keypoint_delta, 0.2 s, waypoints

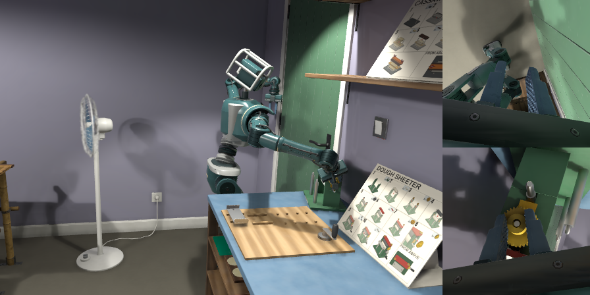R 519 479 1490, 41 63 66, -87 48 9, 23. L 363 311 2431, 0 100 0, 94 1 -34, 27. Base. Camera 630, 1 23 97, 100 -4 0

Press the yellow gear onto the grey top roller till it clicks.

R503502501487504504508492501 L501501502499500499499500499 B500500500
